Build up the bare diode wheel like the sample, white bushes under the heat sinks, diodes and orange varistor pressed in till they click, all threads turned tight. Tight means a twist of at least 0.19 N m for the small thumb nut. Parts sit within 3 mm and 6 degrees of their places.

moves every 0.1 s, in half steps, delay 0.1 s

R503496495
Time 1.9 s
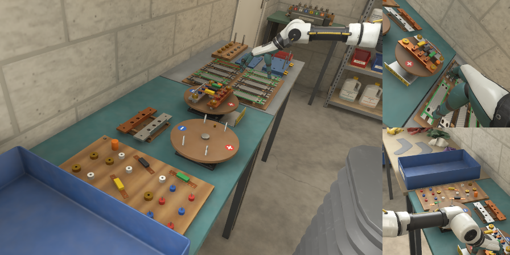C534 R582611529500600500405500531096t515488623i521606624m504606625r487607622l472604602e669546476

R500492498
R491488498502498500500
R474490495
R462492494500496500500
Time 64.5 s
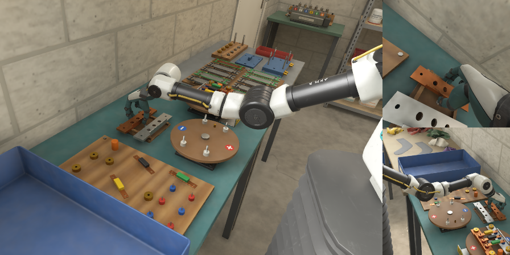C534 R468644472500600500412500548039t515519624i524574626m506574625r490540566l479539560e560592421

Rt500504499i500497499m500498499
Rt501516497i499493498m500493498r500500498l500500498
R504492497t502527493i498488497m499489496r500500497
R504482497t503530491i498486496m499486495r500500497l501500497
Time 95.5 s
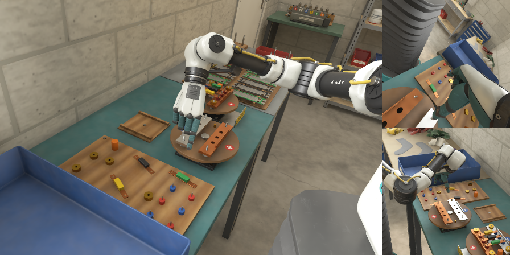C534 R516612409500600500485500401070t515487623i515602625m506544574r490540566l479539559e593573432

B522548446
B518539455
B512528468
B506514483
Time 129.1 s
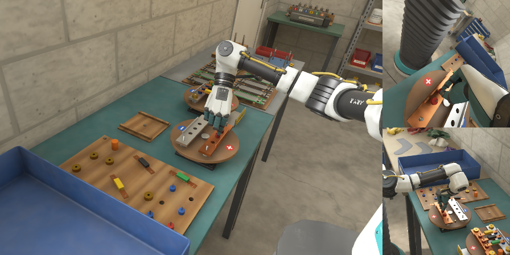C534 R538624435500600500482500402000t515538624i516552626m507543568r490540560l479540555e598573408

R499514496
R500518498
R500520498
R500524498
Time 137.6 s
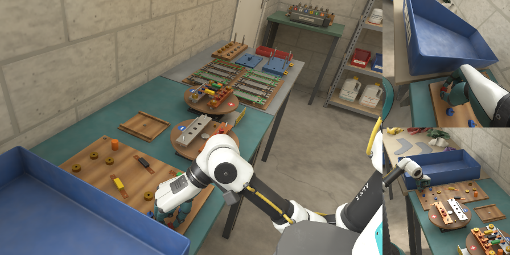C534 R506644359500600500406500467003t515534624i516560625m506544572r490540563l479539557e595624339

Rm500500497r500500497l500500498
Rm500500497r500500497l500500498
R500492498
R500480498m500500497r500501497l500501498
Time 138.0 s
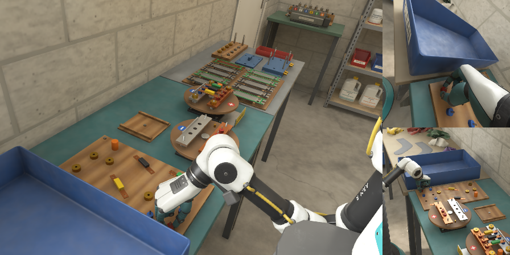C534 R506644359500600500406500467002t515534624i516560625m506544568r490540559l479539554e595624339

R501464514500496500500
R502450540500486500500t503518494m500500497l500501498
R506448560500478500500
R510458567500476500500m500501498r500502499l500501499
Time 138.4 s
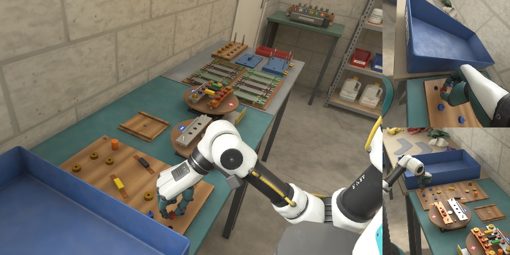C534 R507636364500600500408500461003t515534624i516560625m506544565r490541557l478541552e596622351

R510466567500476500500
R512468569500474500500
R515468572500472500500
R518470578498470500500
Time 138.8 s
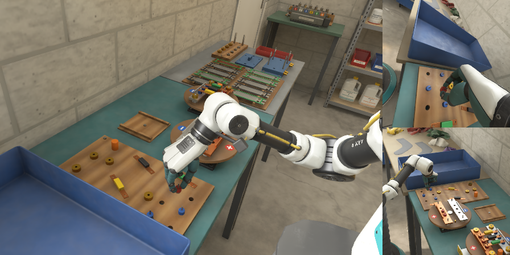C534 R509630379500600501417500444003t515534624i516560625m506545563r490542556l478541551e604604385

R524470587498466500500
R530468594500462500500
R534466597500458500500
R540468596500456498500
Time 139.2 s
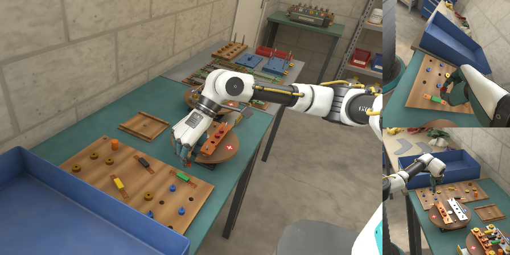C534 R515624398500600501434500425003t515534624i516560625m506545563r490542556l478541551e608575405

R548472592500452498500
R555480587500450500500
R559490580500452500500
R559500569500456498500
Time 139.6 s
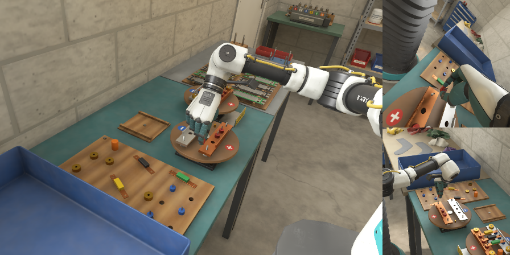C534 R525619418499600500462500407003t515534624i516560625m506545563r490542556l478541551e604568409

R544510546500468498500
R525518523500480498500
R511518506
R504512499
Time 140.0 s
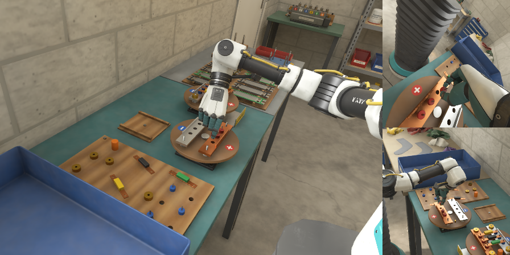C534 R533622427499600499482499402003t515534624i516560625m506545563r490542556l478541551e600572409

R501506496
hold
hold
R502496498502500500500
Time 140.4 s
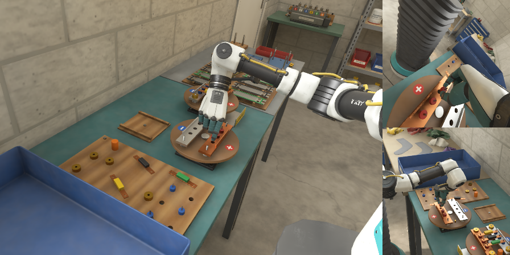C534 R533623427500600500482500402003t515534624i516560625m506545563r490542556l478541551e600573408

hold
hold
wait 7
R501496496
hold
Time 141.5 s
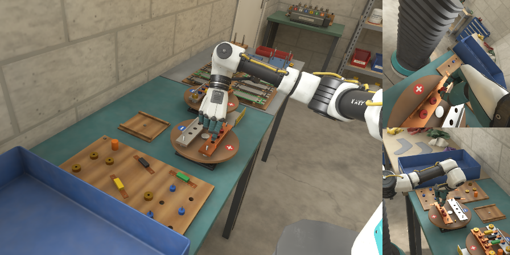C534 R534623427500600500482500402003t515534624i516560625m506545563r490542556l478541551e600573408

hold
hold
R502502500
R502506502
R502508500
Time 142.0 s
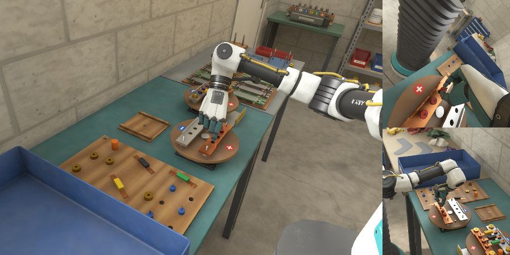C534 R534624427500600500482500402003t515534624i516560625m506545563r490542556l478541551e600573408

R500504498
R500502498
R502500498
R502500498
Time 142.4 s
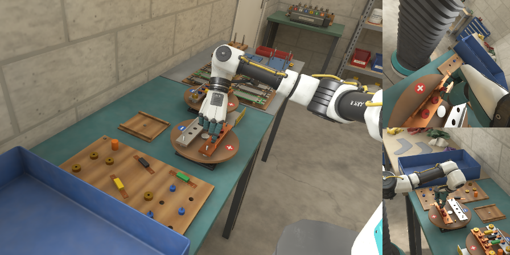C534 R534625428500600500482500402003t515534624i516560625m506545563r490542556l478541551e600574407

R502500498
hold
hold
R499502496
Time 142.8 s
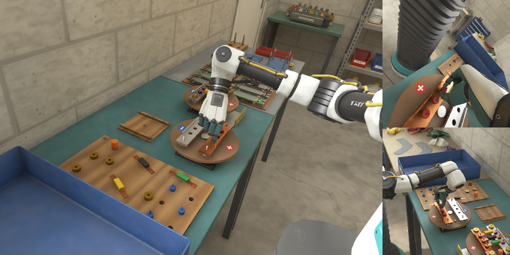C534 R534626428500600500482500402003t515534624i516560625m506545563r490542556l478541551e600574407

hold
R499506496t504517494i503482493
R501510496
R501514496
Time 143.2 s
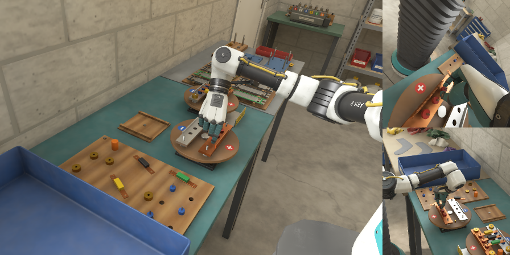C534 R534626428500600501482500402003t516534624i516560625m506545563r490542556l478541551e600575407

R499518496
R499520496
R500522498t500518494
R500526498
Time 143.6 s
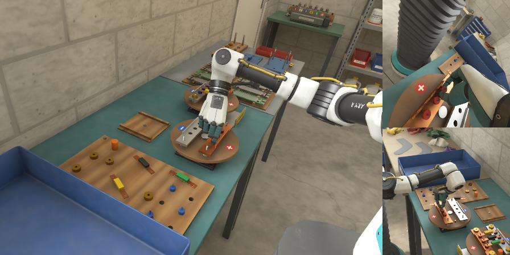C534 R534627427499600501482501402003t516533624i516559625m506545563r490542556l478541551e599576407

R500528498
hold
R498526498
R498518498
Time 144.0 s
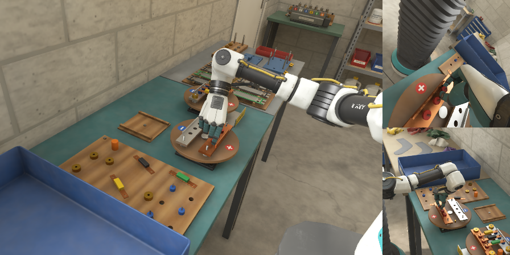C534 R534627427499600501482501402003t516533624i516559625m506545563r490542556l478541551e599577407

R500508498
R500500498
R500494498
R499494496
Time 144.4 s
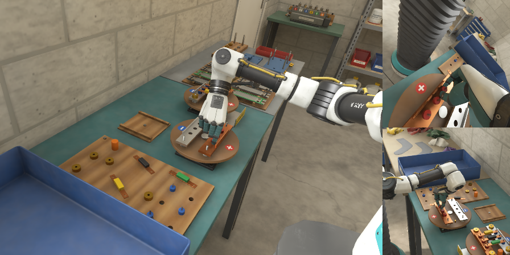C534 R534627427500600500482500402003t516534624i516559625m506545563r490542556l478541551e599576407

hold
hold
R500496498t501514496i502487496
R500494498t500505499i500495499
R500488498t500499500i500501500
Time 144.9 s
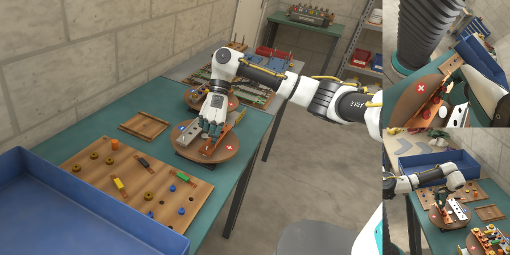C534 R534627427500600500482500402004t516533624i516560625m506545563r490542556l478541551e600575407

R500484498t500497500i500503500
R500478498t500497499i500503499
R501476496
R501482496t500498500m500500502r500500503l500499501
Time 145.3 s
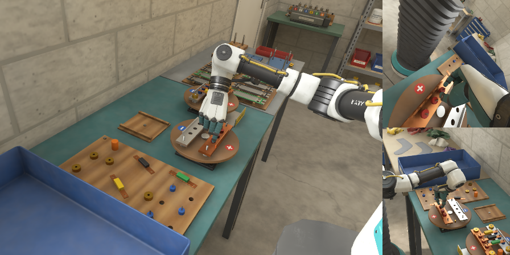C534 R534624428500600500482500402008t515530624i516563625m506545563r490542556l478541551e600574408

Ri499501501m500499507r500499504l501498505
Ri499501501m500500505r500497504l500499504
Rm500500503r500499505
Rm500499504r500499505l500500502
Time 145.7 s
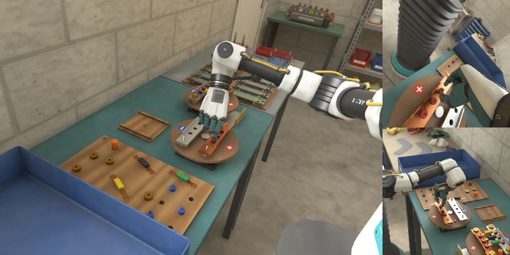C534 R534623427500600500482500402011t515529624i515565626m506544569r490540561l478540555e601572408

Rr500501503
Rt500504501i501494500m500500505r500500503l501499504
R501500496
Rt500505500i501493500
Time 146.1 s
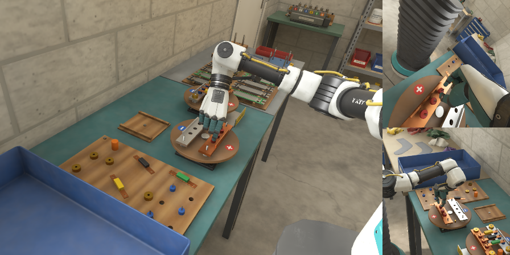C534 R534623427500600500482500402007t515530625i516562626m506543573r490540566l479539559e601572408

R501500496t499506500i500494500
Rt499506500i500494500
R500498498t500506499i501493499
R500498498t501506499i501495499
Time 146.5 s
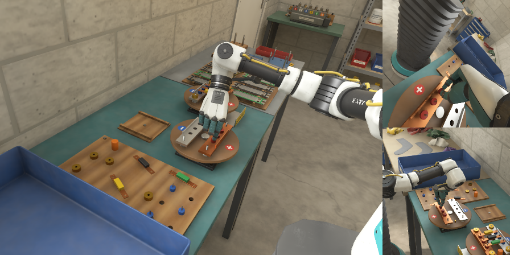C534 R534623427500600500482500402000t515537625i516555626m506544574r490540566l479539560e601572408

Rt501504499i501496499m500500499r500500499
Rt501507498i501493498m500500497r500500497l500500498
hold
R502500498t500507498i501492498m500500497r500500497l501500497
Rm500500497r500500497
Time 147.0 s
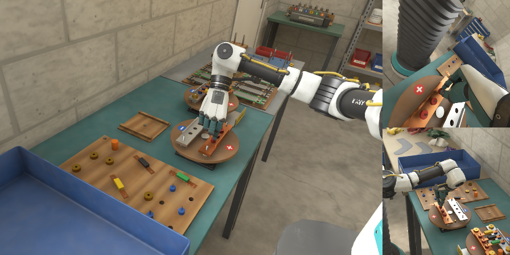C534 R534623427500600500482500402000t515538625i517553626m506544572r490540564l479539558e601573408

Rm500500497l501501497
R500500498t501507498m500500497r499501498
R498502500
R498506500i501494498m500500498r500501498l500501499
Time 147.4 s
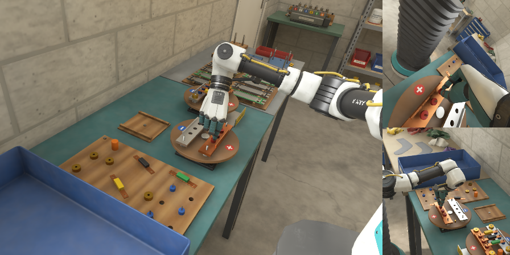C534 R534623427500600500482500402000t514538625i517552626m506544568r490540561l479540555e601573408

R498510500
R498514500
R498516500
R498520498
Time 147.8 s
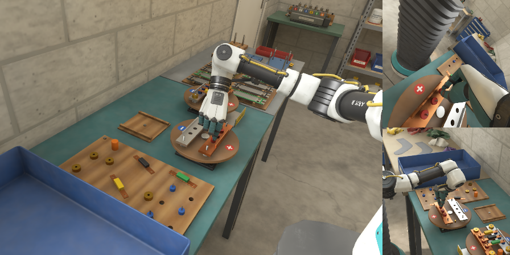C534 R534624427500600500482500402000t514538625i517551626m506544566r490541559l479541554e600574408

R498524498
R500526498
R500528498
R500534500
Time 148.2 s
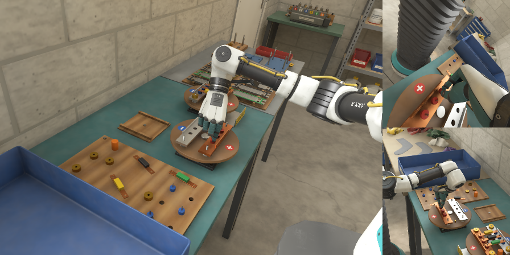C534 R534625427499600501482501402000t514538625i517551625m506544566r490541559l479541554e599575407

R500538500
hold
R498534498
R498522498
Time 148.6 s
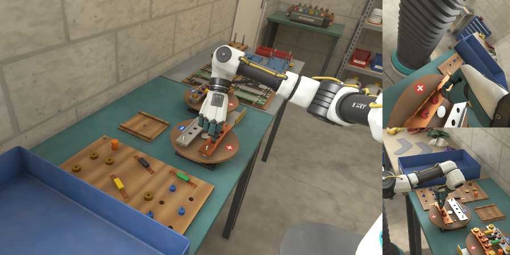C534 R534625427499600502482502402000t513538624i517551626m506544566r490541559l479541554e598576407

R498508498
R500500498
R500492498
R500492498
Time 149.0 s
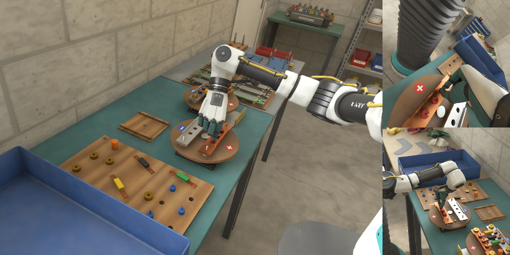C534 R534625427500600501482500402000t514538624i517552626m506544566r490541559l479541554e599575407

hold
R499494496
hold
Rt501507498
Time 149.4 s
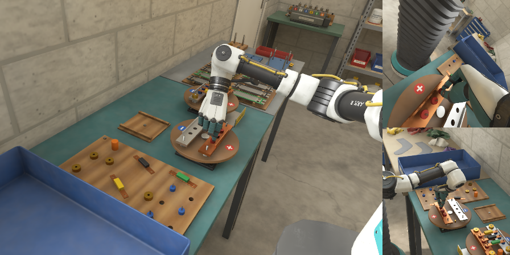C534 R534625427500600500482500402000t514538625i517552626m506544566r490541559l479541554e600574408

Rt501505499i500497499
R500494498t500502500i500499500
R500492498t500499500i500501500
R500490498t500497500i500503501
R500486498t500495499i499505500
R500480498t501488499i498516499m500500504r500500502l500500502
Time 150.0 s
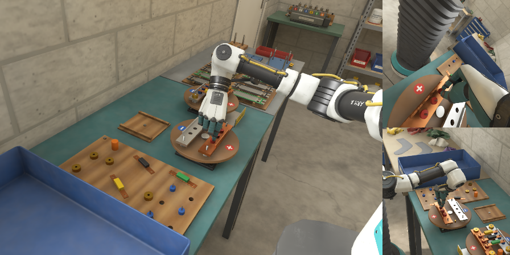C534 R534624427500600500482500402000t514536625i517553626m506544566r490541559l479541554e600574408

R496474493500502500500t501493499i498517497m500500506r500499505
R479472470500512500500t501496500i499510498m500500502
R462474443500522500500i500502500m500500502r500499503l500500502
R448490425500528500500m500500502r500500502
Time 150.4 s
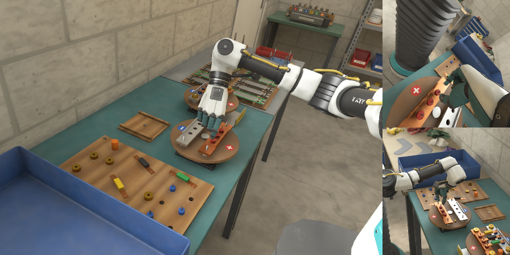C534 R532620425500600500478500402014t515527624i515568624m506544571r491540563l479541556e601571409

R442508418498530500500t500501500i500497500l500500502
R440522416498532500500m500500502
R438530419500532500500m500500502r500500501l500499501
R441538422500532500500
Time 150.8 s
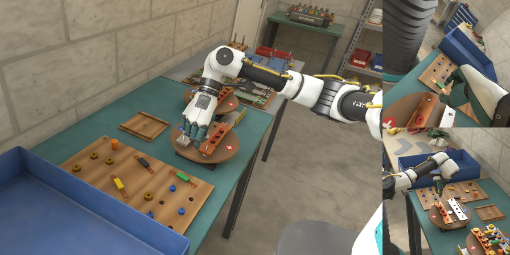C534 R520621410500600500458500409012t515528624i515566625m506543573r491540565l479541558e601576407

R446542425500530502500l500499501
R454546434500526502500
R462548447500520502500
R475544466500512500500
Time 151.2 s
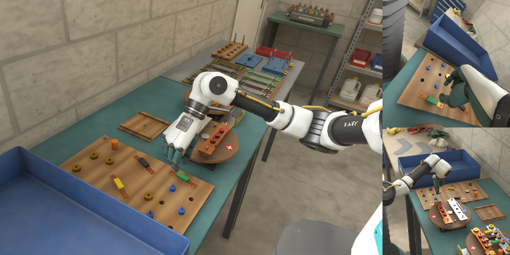C534 R508630395500600500440500420011t515528624i515566625m506543574r491540566l478539559e596594396

R488534482500506500500
R497520495
R500510498
hold
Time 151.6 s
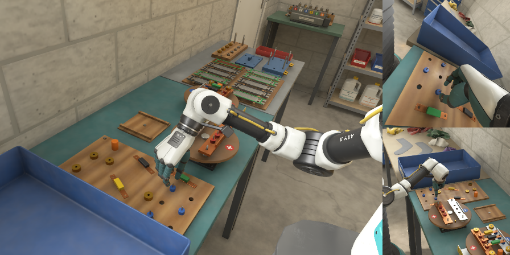C534 R505638390500600500435500424011t515528624i515566625m506543574r491540566l478539559e593603388

R500498498
hold
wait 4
R504510497
R505522497
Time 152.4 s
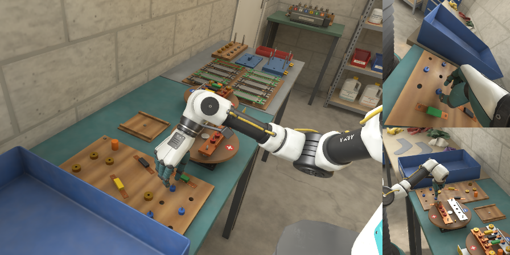C534 R505638390500600500435500424011t515528624i515566625m506543574r491540566l478539559e593603388

R504524497
R502516498
R499512496
R500508498
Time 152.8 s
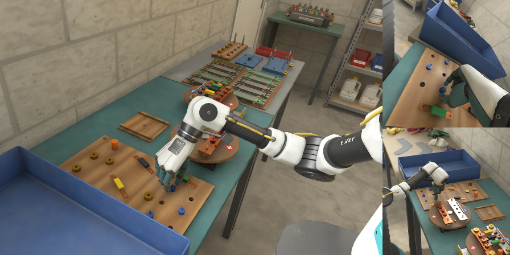C534 R506643390500600500435500424011t515528624i515566625m506543574r491540566l478539559e593605386

R500502498
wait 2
Rt500505500i500496500
hold
Rt500505500i500496500
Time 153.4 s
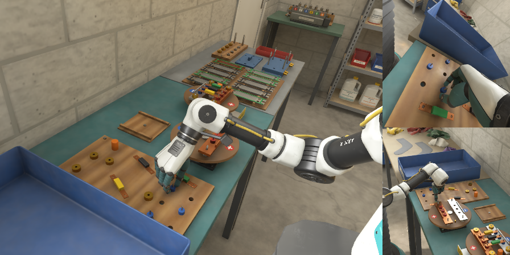C534 R506644390500600500435500424008t515530625i515564625m506543574r491540566l478539559e593605385

Rt500505500i500496500
Rt500500499i500496500
Rt500504499i500498499
Rt501511497i501491497m500500498r499500498l501500499
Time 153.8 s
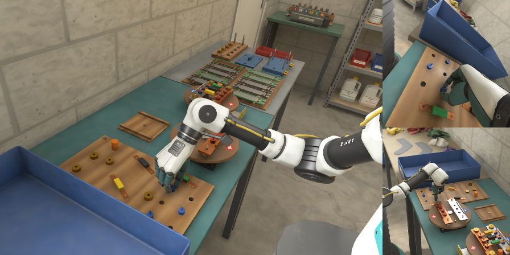C534 R506644390500600500435500424005t515532625i515561626m506543574r491540566l478539559e593605385

Rt502518494i503485494m500500497r500500497l501500497
Rt502519493i503483493m500500497r500500497
Ri503483494m500500497r500500497l501500497
Rm500500497r500500497
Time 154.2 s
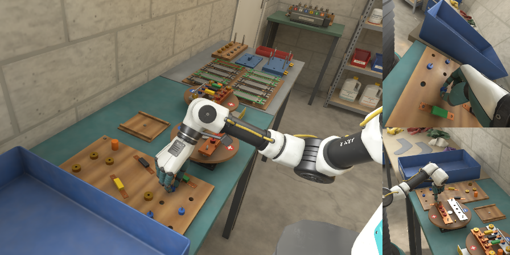C534 R506644390500600500435500424002t515534624i516560625m507544571r490540563l479539556e593605385

Rt502518494m500500497r500500497l500500498
Rm500500497r500500497l500500498
R502492498
R502480498m500500497r500501497l500501498
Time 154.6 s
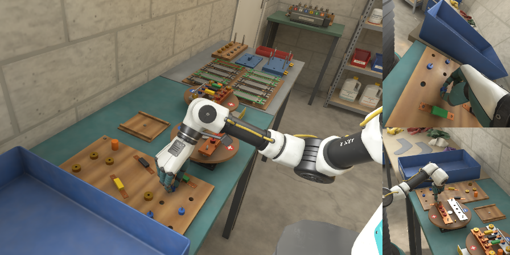C534 R506644390500600500435500424003t515534624i516560625m507544568r491540559l479540554e593605385

R505460513
R510440539m500500497
R518434566r499501499l500501499
R523440583
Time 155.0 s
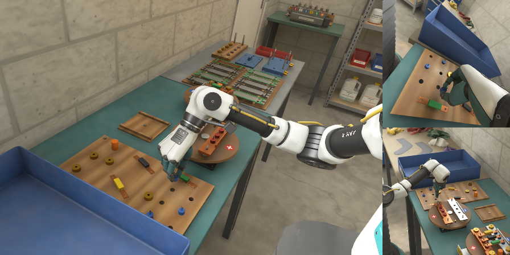C534 R507635396500600500435500424002t515534624i516560625m507544564r491541557l479541552e595599391

R527448592m500501499r499501499l500501499
R529452598
R529458600
R529464600r500502499
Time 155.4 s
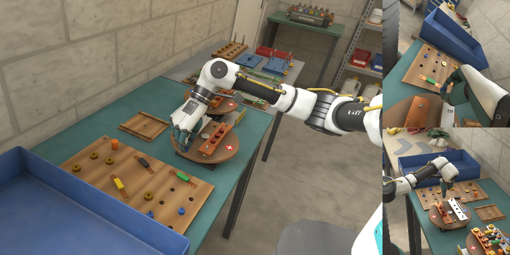C534 R513625416500600500435500424003t515534624i516560625m507545563r490542556l478542551e599582404

R529470600
R530474604
R529482600502500500500
R528492594
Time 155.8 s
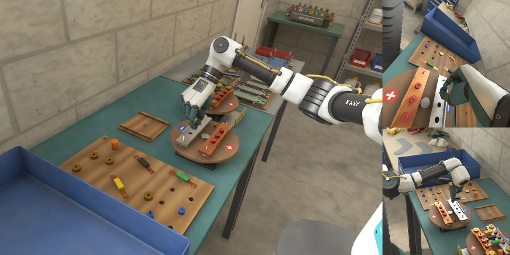C534 R520619438499600499435499424003t515534624i516560625m507545563r490543555l478542551e595576407

R523504571
R514516540
R508520517502500498500
R503512504
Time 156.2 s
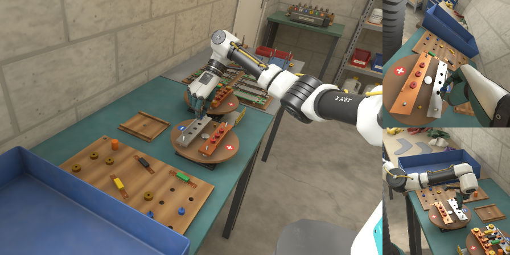C534 R524622452499600499435499424003t515534624i516560625m507545563r490543555l478542551e583575407

R502504498
hold
hold
hold
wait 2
